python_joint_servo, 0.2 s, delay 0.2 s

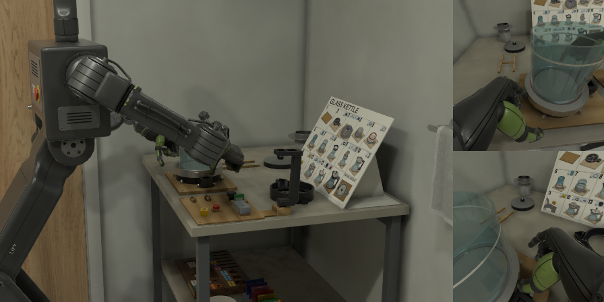R joints 57 19 -82 87 32 -41 86, 516 93 54, -7 58 -81, 99 11 0, 45, tips 10 6 124, 15 90 125, 6 44 75, -10 40 66, -21 39 59. L joints -12 26 13 118 54 -66 17, 401 255 51, 5 -56 -83, -100 -9 0, 46, tips 15 -4 124, 12 -86 125, 6 -44 74, -10 -40 66, -21 -39 59. Torso joints 455. Base. Camera -296 -1799 623, 39 89 -24, 92 -40 0
right.servo_j([0.988, 0.337, -1.431, 1.523, 0.558, -0.716, 1.506])
right.gripper.move(0.045)
right.move_thumb(0.010, 0.006, 0.124)
right.move_index(0.015, 0.090, 0.125)
right.move_middle(0.006, 0.044, 0.075)
right.move_ring(-0.010, 0.040, 0.066)
right.move_little(-0.021, 0.039, 0.059)
left.servo_j([-0.203, 0.458, 0.230, 2.057, 0.936, -1.155, 0.302])
left.gripper.move(0.046)
left.move_thumb(0.015, -0.004, 0.124)
left.move_index(0.012, -0.086, 0.125)
left.move_middle(0.006, -0.044, 0.074)
left.move_ring(-0.010, -0.040, 0.066)
left.move_little(-0.021, -0.039, 0.059)
torso.move(0.455)
base.move(0.000, 0.000, 0.000)

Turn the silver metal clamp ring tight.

right.servo_j([0.792, 0.328, -1.379, 1.812, 0.147, -1.094, 1.862])
right.gripper.move(0.049)
right.move_thumb(0.017, 0.002, 0.125)
right.move_index(0.016, 0.089, 0.125)
right.move_little(-0.021, 0.039, 0.060)
left.servo_j([0.121, 0.539, 0.066, 1.720, 1.131, -1.225, 0.065])
left.gripper.move(0.048)
left.move_index(0.017, -0.092, 0.125)
